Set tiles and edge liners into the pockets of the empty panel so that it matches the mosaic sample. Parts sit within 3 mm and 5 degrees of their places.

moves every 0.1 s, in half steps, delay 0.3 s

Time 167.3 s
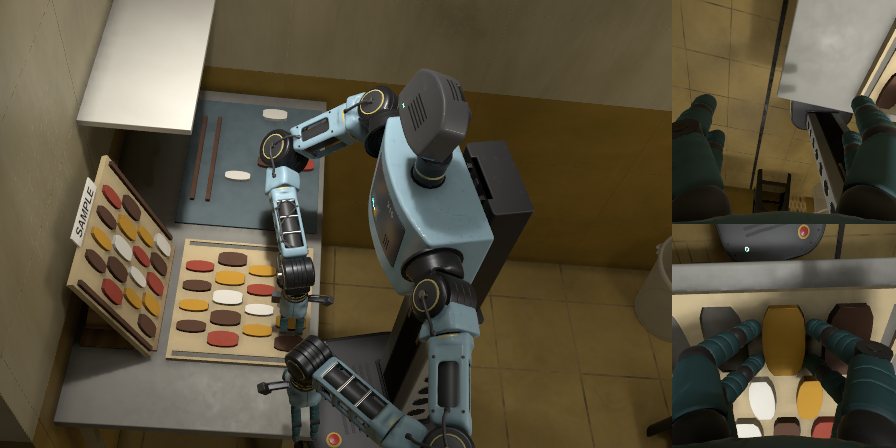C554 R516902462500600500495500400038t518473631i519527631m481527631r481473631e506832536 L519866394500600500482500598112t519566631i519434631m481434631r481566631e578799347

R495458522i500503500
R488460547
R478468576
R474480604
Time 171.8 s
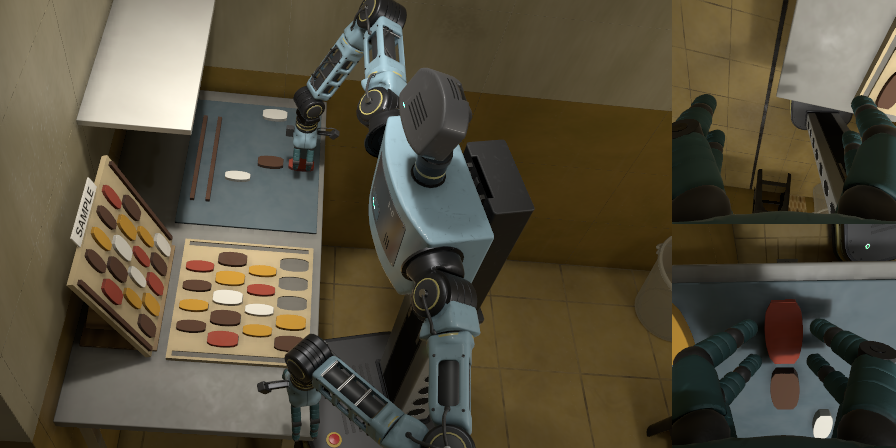C554 R521899590500600500496500400044t518470631i519530631m481530631r481470631e557778598 L519866394500600500482500598112t519566631i519434631m481434631r481566631e578800347

hold
R502502499500500500500
Rt500505500i500495500m500495500r500505500
hold
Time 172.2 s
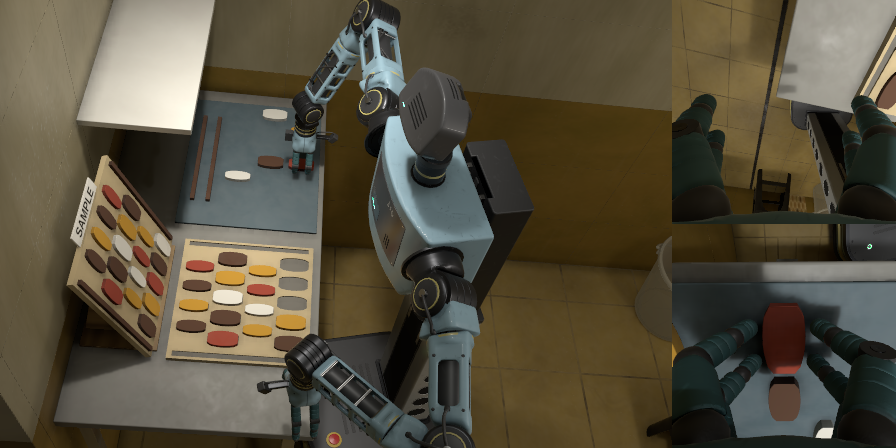C554 R520903590500600500497500400044t518470631i519530631m481530631r481470631e555780599 L519866394500600500482500598112t519566631i519434631m481434631r481566631e578800347

Rt500505500i500495500m500495500r500505500
Rt500505500i500495500m500495500r500505500
Rt501500500i500499500m500499500r500501500
Rt500503499i500495498m500494498r500506498
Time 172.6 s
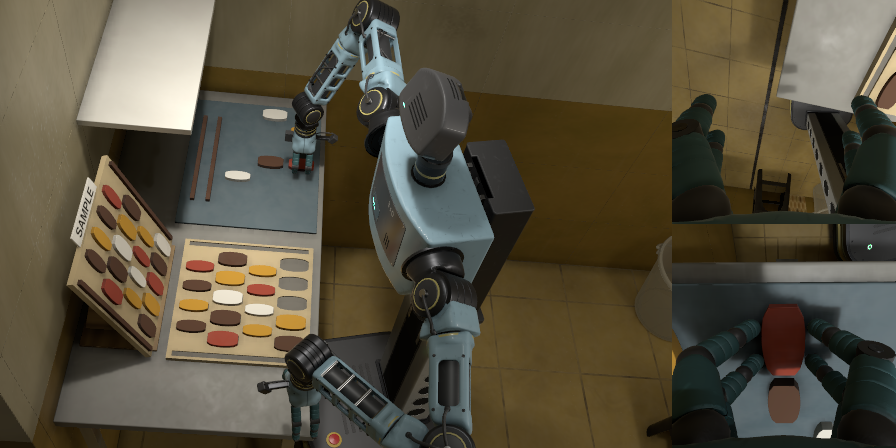C554 R520903590500600500497500400036t518474631i519526631m481526631r481474631e555780599 L519866394500600500482500598112t519566631i519434631m481434631r481566631e578800347

Rt500506498i500489497m500489497r500511497
hold
R502496499i500491498
R502486499
R502474499
R500460493i500491498
R496454481
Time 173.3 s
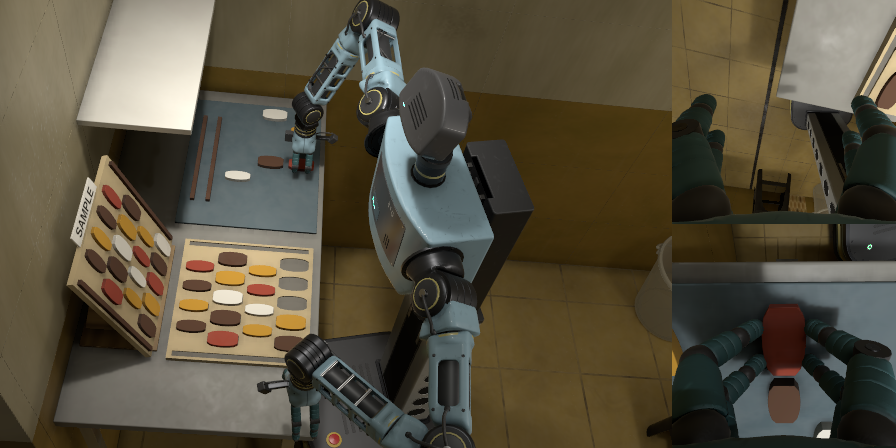C554 R520903589500600500497500400033t519475631i519525631m481524631r481475631e555780599 L519866394500600500482500598112t519566631i519434631m481434631r481566631e578800347

R483456456
R471466429
R461478400
R457490381
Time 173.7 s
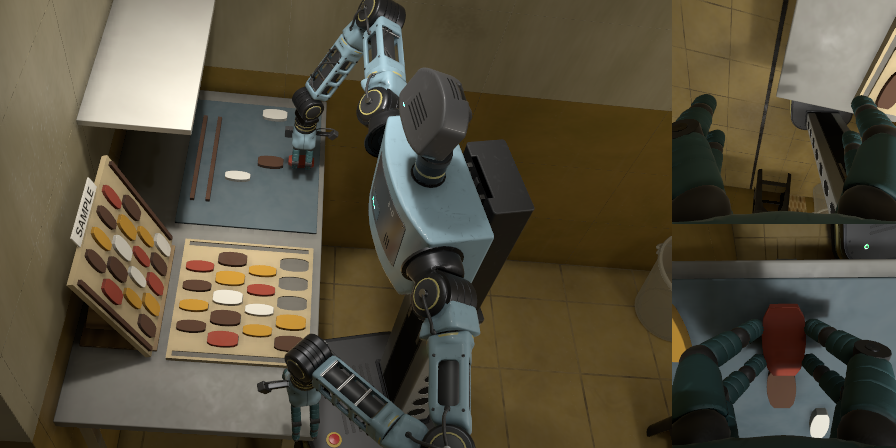C554 R519896587500600500497500400033t519475631i519525631m481524631r481475631e559776598 L519866394500600500482500598112t519566631i519434631m481434631r481566631e578800347

R458496371
R461498365
R467498364
R471498363498500501500
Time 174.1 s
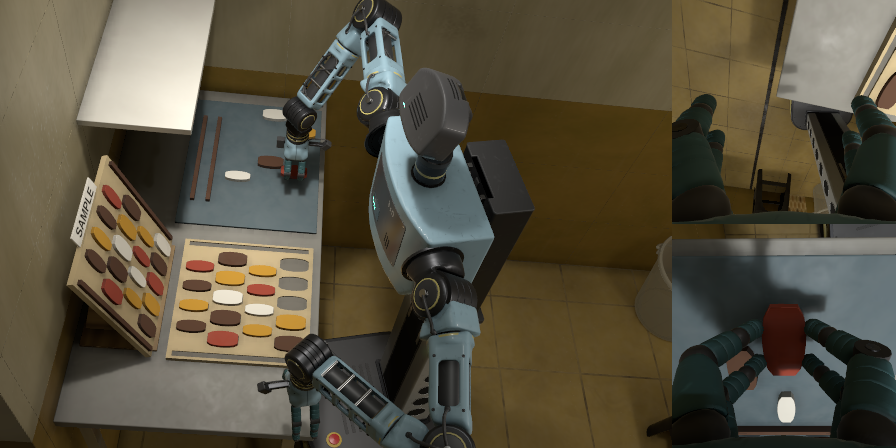C554 R513894570500600500497500400033t519476631i519525631m481525631r481475631e554781598 L519866394500600500482500598112t519566631i519434631m481434631r481566631e578800347

R479498364
R484498365
R490498363e412570462
R495498363
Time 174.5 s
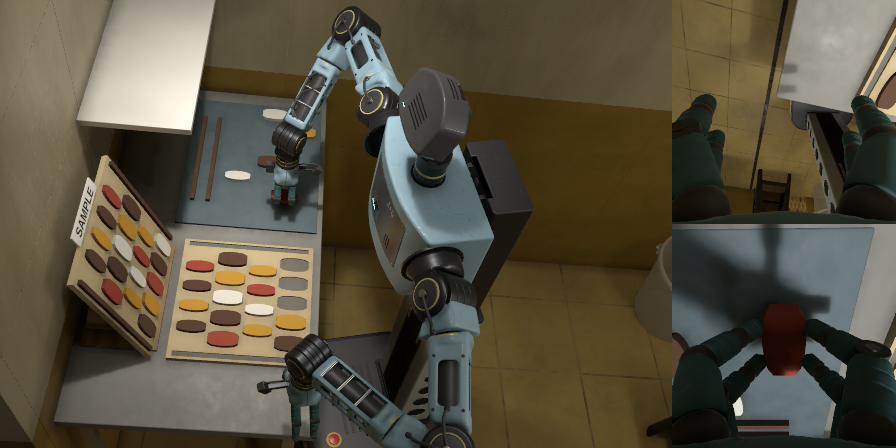C554 R508894548500600500497500400033t519476631i519525631m481525631r481475631e542791597 L519866394500600500482500598112t519566631i519434631m481434631r481566631e578800347

R499498363
R506498363
R513498362
R518498363
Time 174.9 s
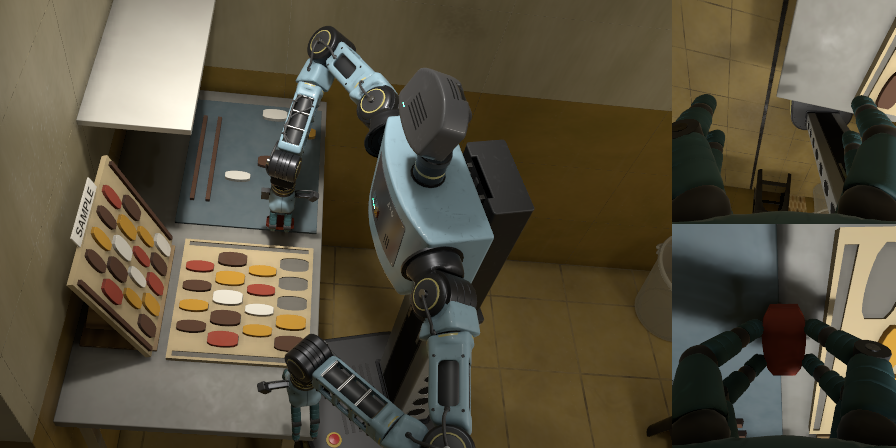C554 R506894526500600500497500400033t519476631i519525631m481525631r481475631e528803590 L519866394500600500482500598112t519566631i519434631m481434631r481566631e578800347

R522498363
R530498363
R533502366e445562381
R537508371
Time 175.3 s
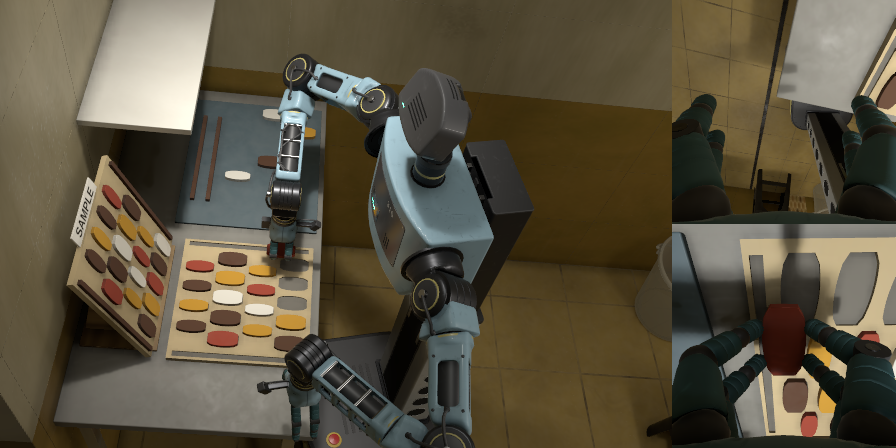C554 R508894503500600500497500400033t519476631i519525631m481524631r481476631e515815576 L519866394500600500482500598112t519566631i519434631m481434631r481566631e578799347

R535516391
R531520416
R520522448
R512520474
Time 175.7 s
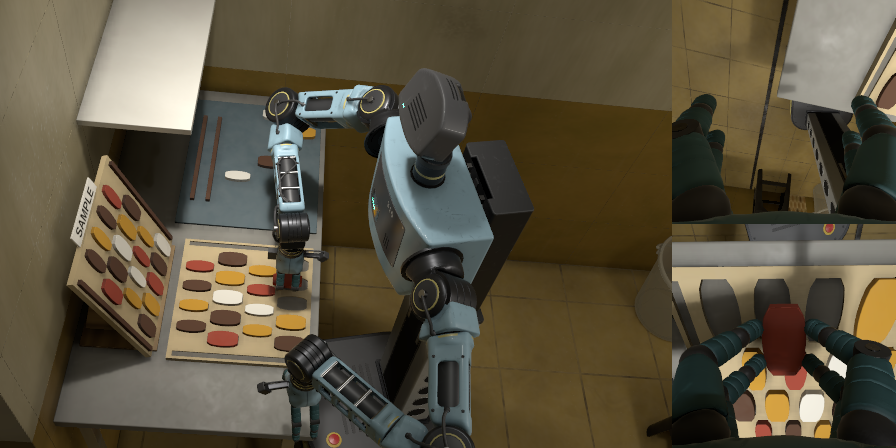C554 R514895482500600500497500400033t519476631i519525631m481525631r481476631e507825557 L519866394500600500482500598112t519566631i519434631m481434631r481566631e578799347

hold
hold
R501502502
hold
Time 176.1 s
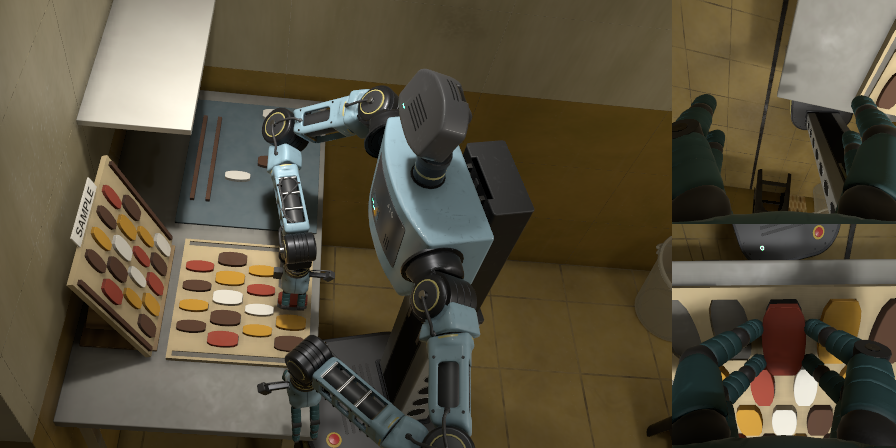C554 R516898476500600500497500400033t519476631i519525631m481524631r481476631e507829550 L520866394500600500482500598112t519566631i519434631m481434631r481566631e578799347

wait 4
R502498503
R501498506
hold
R502500503
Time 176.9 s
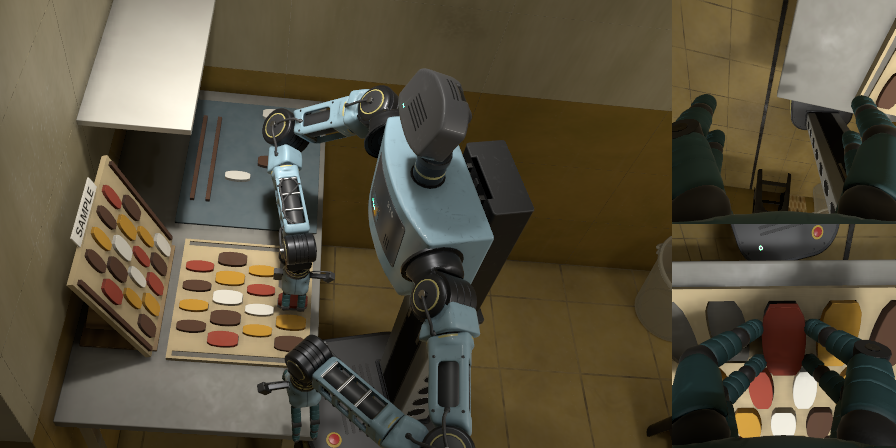C554 R516899476500600500497500400033t519476631i519525631m481524631r481476631e507829550 L519866394500600500482500598112t519566631i519434631m481434631r481566631e578799347

hold
hold
R501508502500498500500
R498516501
R498520501
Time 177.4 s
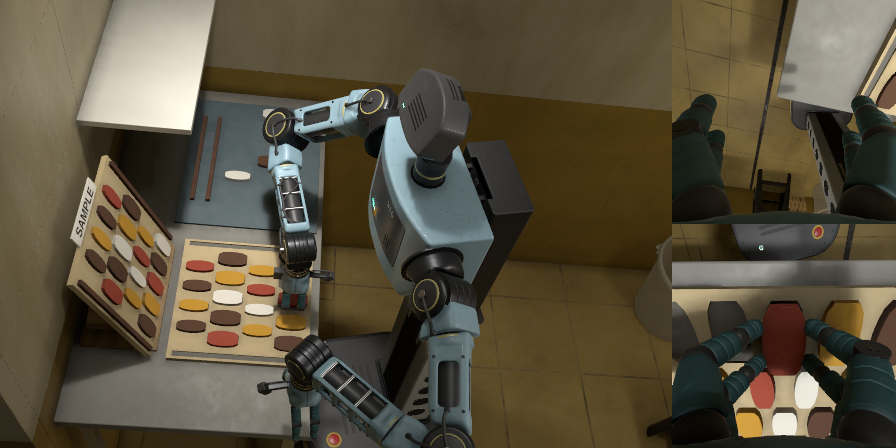C554 R516899476500600500497500400033t519476631i519525631m481524631r481476631e507829551 L519866394500600500482500598112t519566631i519434631m481434631r481566631e578799347

R501518502t500504499i500493498m500493498r500508498
R501512502t500501500i500498500m500498500r500503500
Rt500499500i500501500m500501500r500499500
Rt500498500i500502500m500502500r500498500
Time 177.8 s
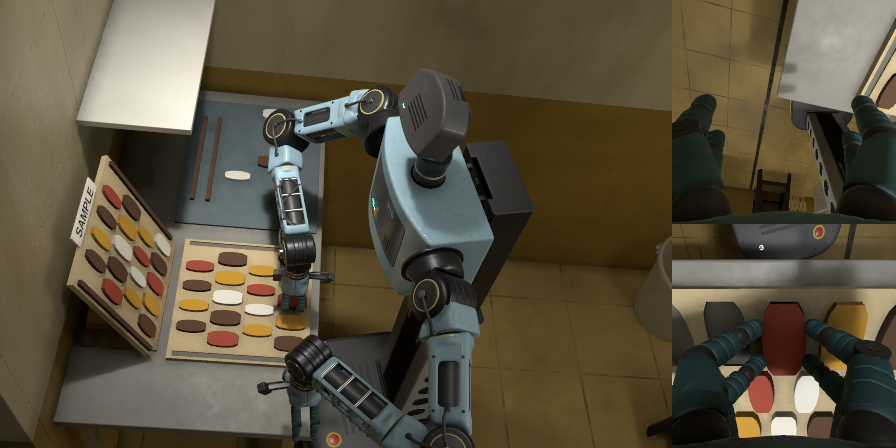C554 R516901476500600500498500400033t519476631i519525631m481525631r481475631e508830550 L519866394500600500482500598112t519566631i519434631m481434631r481566631e578799347

hold
hold
R501498502r500499500
R501488502
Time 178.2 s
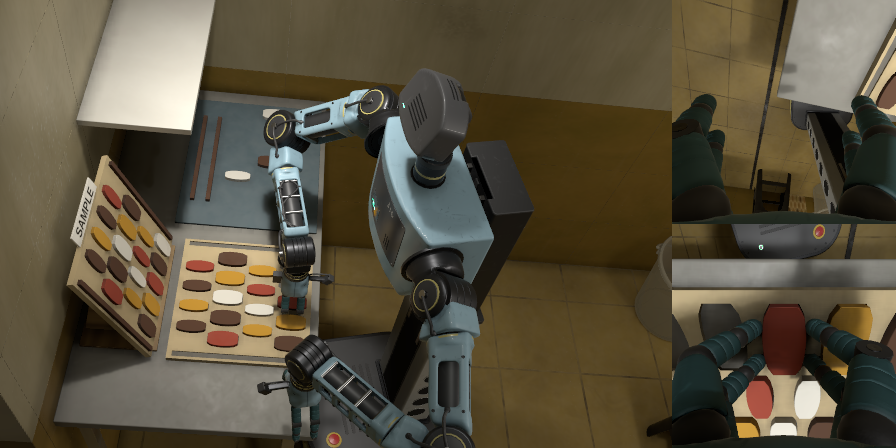C554 R516902476500600500498500400037t519473631i519527631m481527631r481474631e508830550 L519866394500600500482500598112t519566631i519434631m481434631r481566631e578799347

R502476503t500498500i500502500m500502500r500497500
R501464509m500503500r500497500
R500456519t500497500i500503500r500497500
R495460545
R490468573
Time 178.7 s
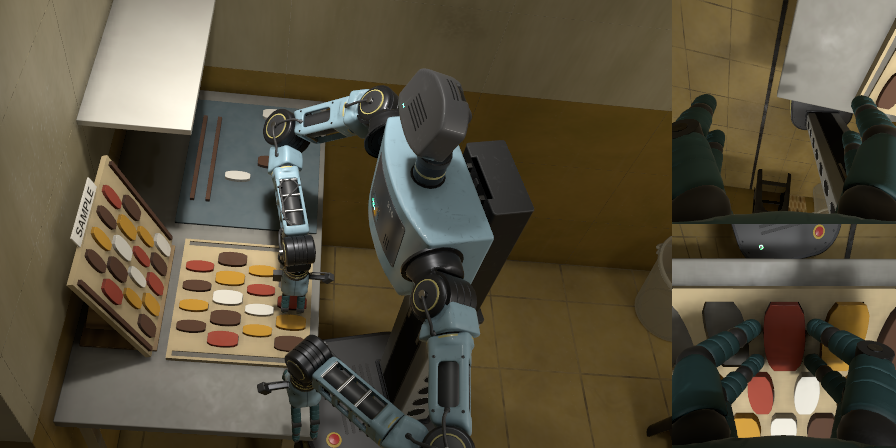C554 R516900476500600500498500400040t519472631i519528631m481528631r481472631e507829551 L519867394500600500482500598112t519566631i519434631m481434631r481566631e578799347

R487482603
R485490623e535442609
R483496634
R482498637
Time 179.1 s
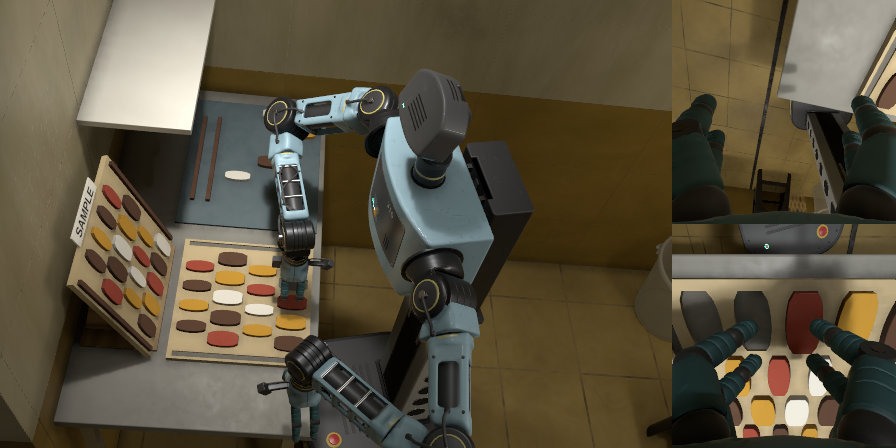C554 R514894486500600499498499400043t519470631i519530631m481530631r481470631e509824561 L519867394500600500482500598112t519566631i519434631m481434631r481566631e578799347

R481500640
R483500639
R483500639
R483498639
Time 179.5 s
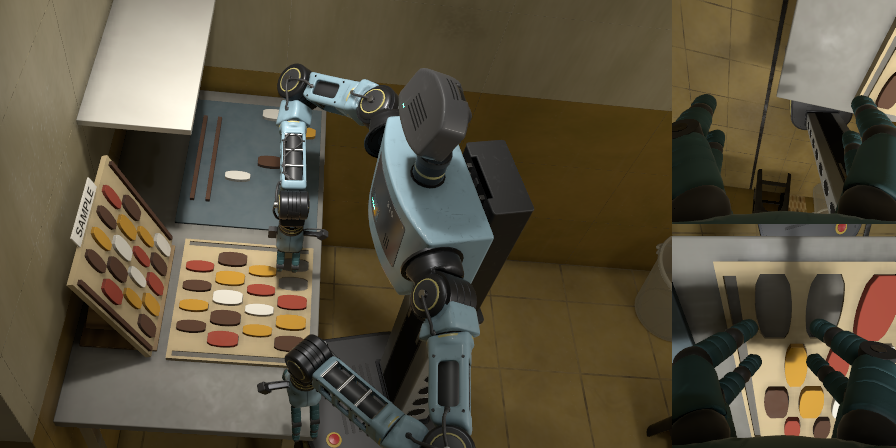C554 R511894507500600499498499400044t519470631i519530631m481530631r481470631e518813580 L519866394500600500482500598112t519566631i519434631m481434631r481566631e578799347

R480498638
R480498638
R480500638
R483500639
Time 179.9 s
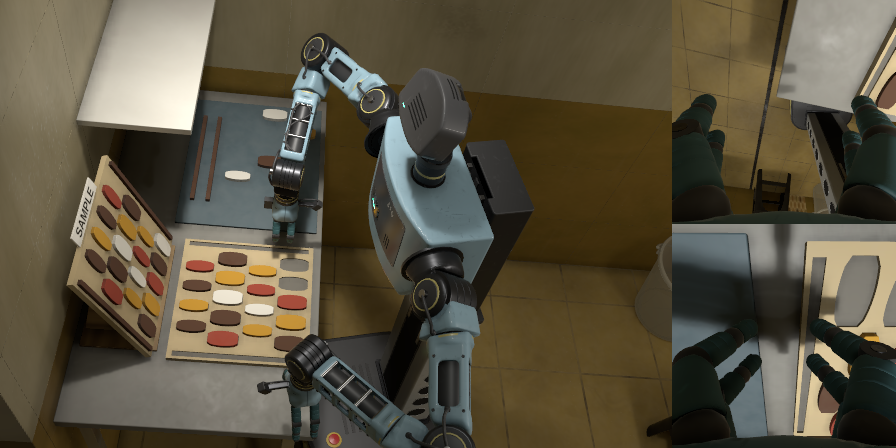C554 R508894530500600499498499400044t519470631i519530631m481530631r481470631e531801592 L519866394500600500482500598112t519566631i519434631m481434631r481566631e578799347

R481498640503502501500
R481498640
R480498638
R482500637
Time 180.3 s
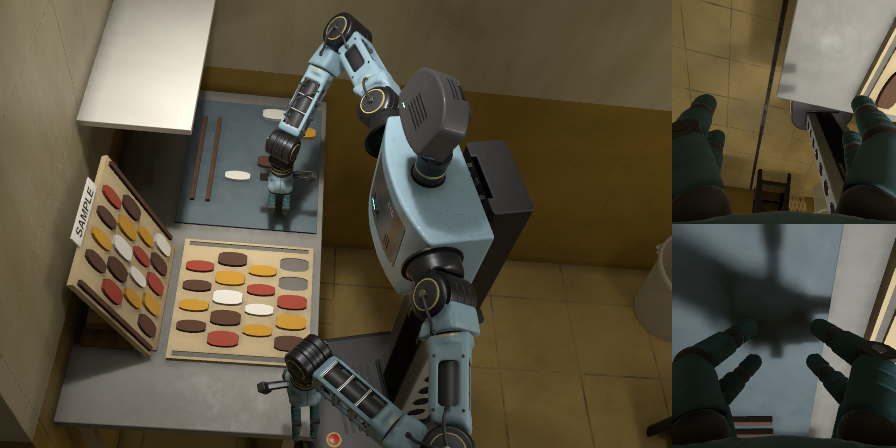C554 R504894552500600499498499400044t519470631i519530631m481530631r481470631e543790597 L519866394500600500482500598112t519566631i519434631m481434631r481566631e578800347

R483502634e528480504
R482506630e521494504
R486512609e510504501
R491518585e497506499
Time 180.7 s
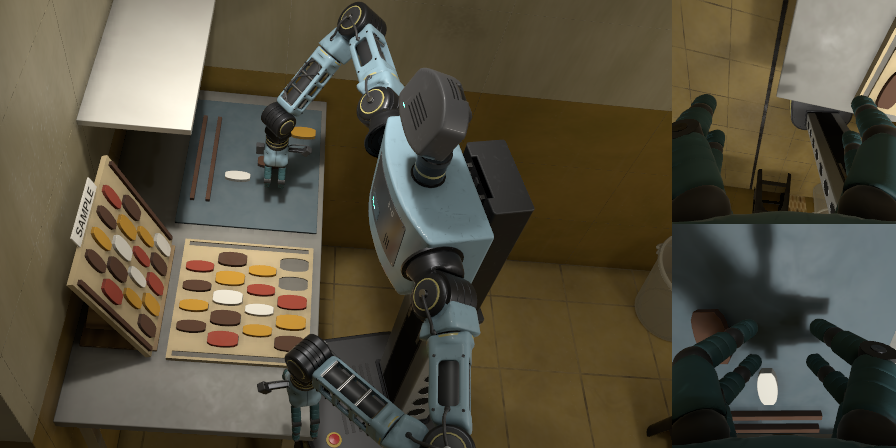C554 R501894574500600500497500400044t519470631i519530631m481530631r481470631e549785598 L519866394500600500482500598112t519566631i519434631m481434631r481566631e578800347

R494520552
R498518527
hold
R502506503
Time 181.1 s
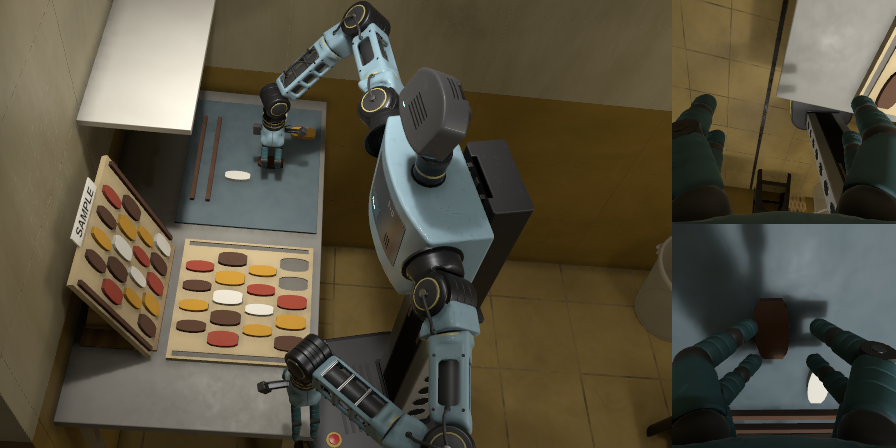C554 R498897589500600500497500400044t519470631i519530631m481530631r481470631e550785598 L519866394500600500482500598112t519566631i519434631m481434631r481566631e578799347

hold
hold
hold
R502498499
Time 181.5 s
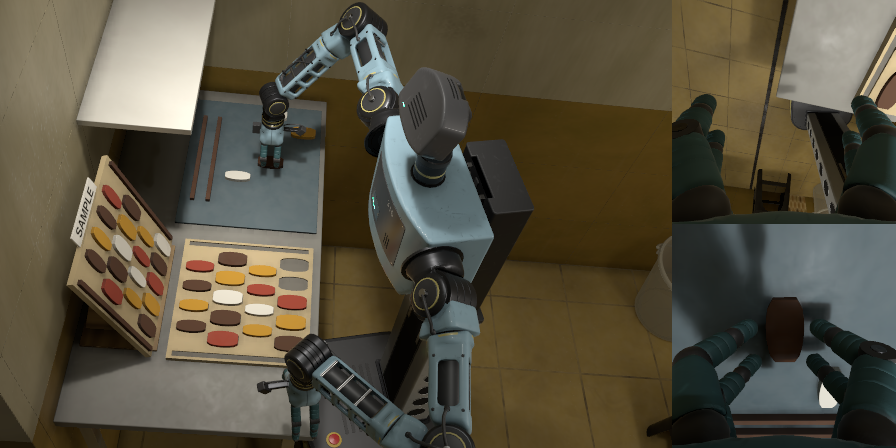C554 R498898591500600500497500400044t519470631i519530631m481530631r481470631e549786598 L519866394500600500482500598112t519566631i519434631m481434631r481566631e578799347

hold
R502498496
R502498496
R502498496
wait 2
R502498499
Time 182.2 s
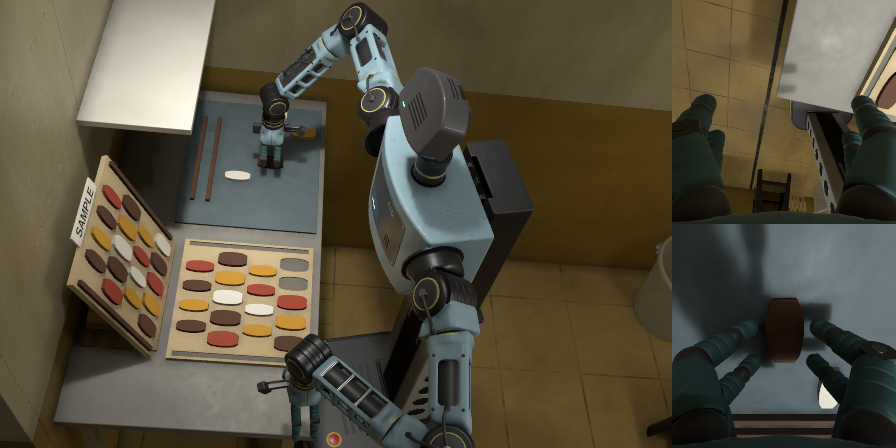C554 R498898590500600500497500400044t519470631i519530631m481530631r481470631e549786598 L519866394500600500482500598112t519566631i519434631m481434631r481566631e578799347

hold
R502500499
R502512499500502500500
R503526501
R503530501
R503524501
R502514499
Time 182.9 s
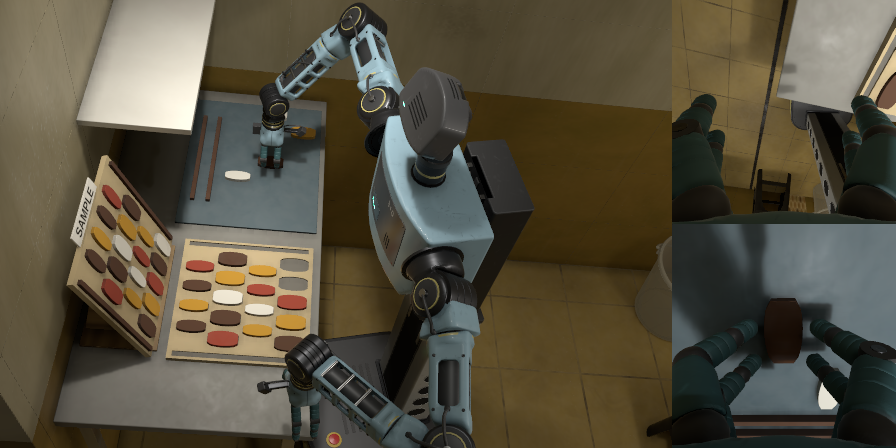C554 R498900590500600500496500400044t519470631i519530631m481530631r481470631e548787598 L519866394500600500482500598112t519566631i519434631m481434631r481566631e578799347

hold
hold
Rt500504500i500495500m500495500r500505500
hold
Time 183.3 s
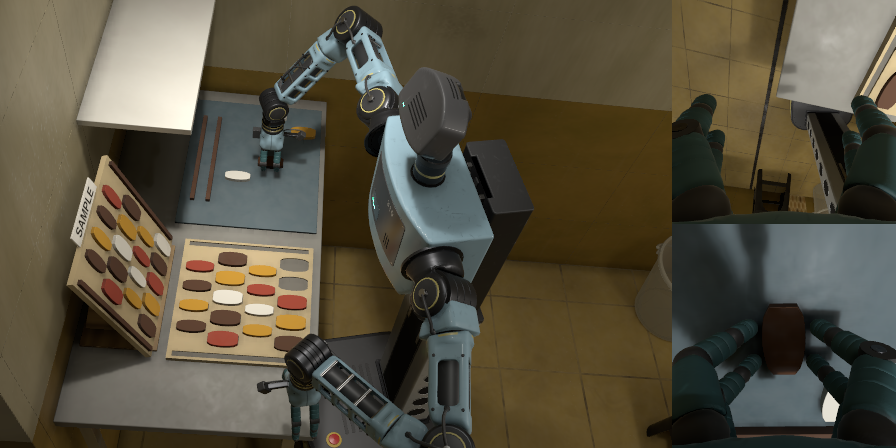C554 R498903590500600500496500400044t519470631i519530631m481530631r481470631e546789598 L519866394500600500482500598112t519566631i519434631m481434631r481566631e578799347

Rt500504500m500495500r500505500
Rt500504500i500495500m500495500r500505500
Rt500499500m500499500r500501500
Rt500501500i500498500m500497499r500503499
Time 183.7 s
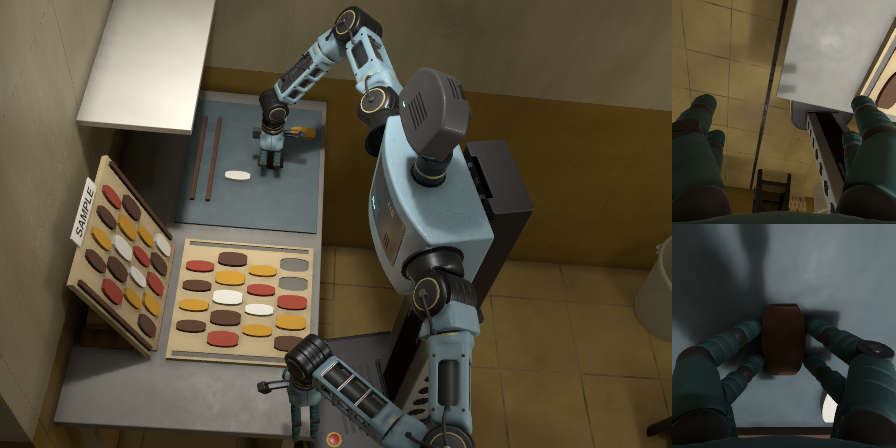C554 R498903590500600500496500400035t519474631i519526631m481525631r481474631e546789598 L519866394500600500482500598112t519566631i519434631m481434631r481566631e578799347

Rt500504499i500493498m500492498r500508498
Rt500507498i500491497m500489497r500511497
R503498501r500511497
R503486501t500506499
R503474498
R502458492
R503452482
R504454456
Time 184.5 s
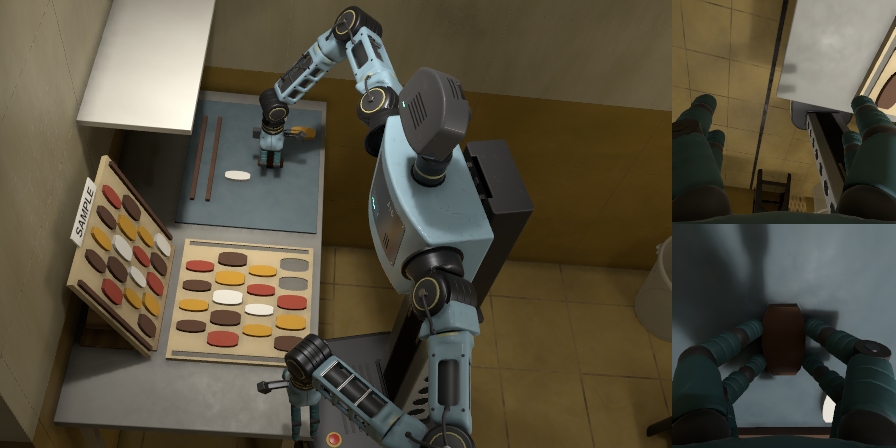C554 R498902590500600500496500400033t519475630i519524631m481524631r481475631e547788598 L519866394500600500482500598112t519566631i519434631m481434631r481566631e578799347

R506464429
R508478402
R512488383
R514496372
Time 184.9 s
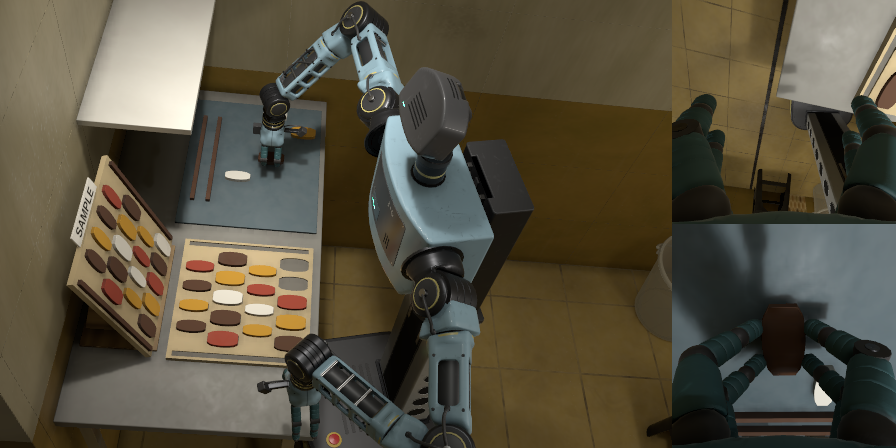C554 R499895586500600500496500400033t519475631i519524631m481524631r481475631e550785598 L519866394500600500482500598112t519566631i519434631m481434631r481566631e578799347

R517498369
R519498365
R520498367
R522498366
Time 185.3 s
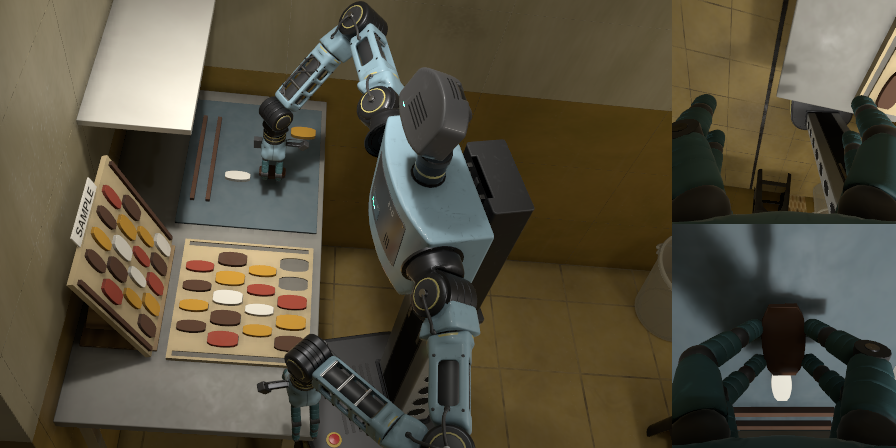C554 R500893568500600501496501400033t519475631i519524631m481524631r481475631e547787598 L519866394500600500482500598112t519566631i519434631m481434631r481566631e578799347

R523498367
R525498366
R526498365e425564461
R529498366497500499500e420566448
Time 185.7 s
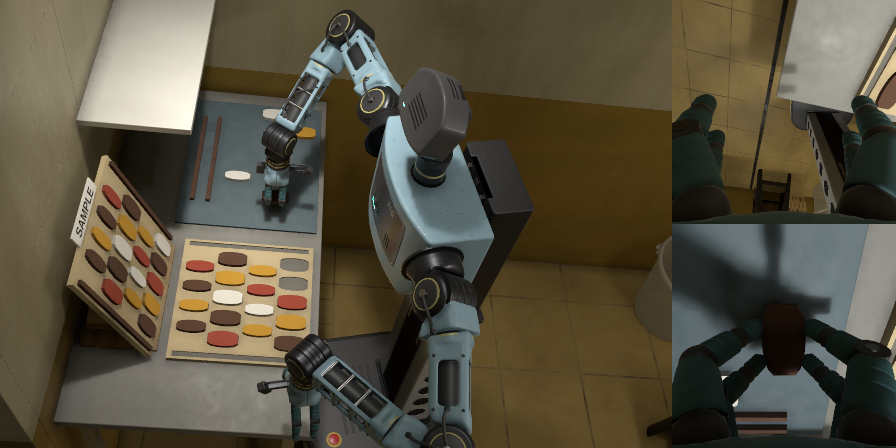C554 R503893547500600501496501400033t519475631i519524631m481524631r481475631e538794596 L519866394500600500482500598112t519566631i519434631m481434631r481566631e578799347

R531498365
R532498367
R534500367498498501500
R536504369
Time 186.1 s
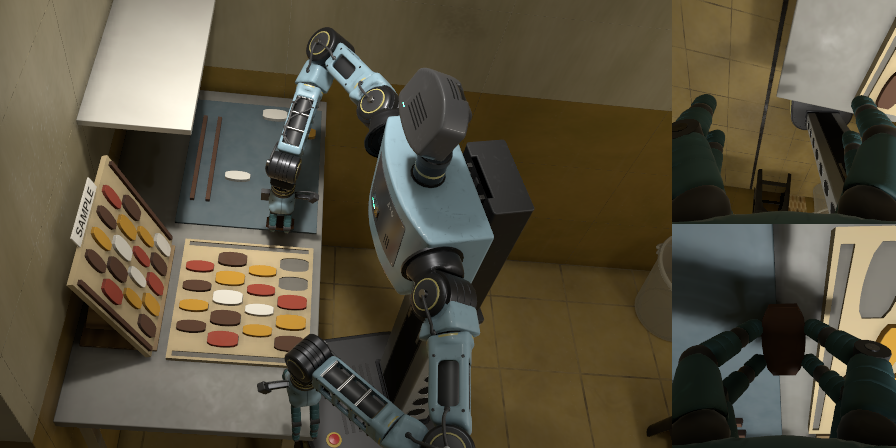C554 R508893525500600501496501400033t519475631i519524631m481524631r481475631e526805588 L519866394500600500482500598112t519566631i519434631m481434631r481566631e578800347

R534508374
R532516394
R525520417e468546424
R517522450
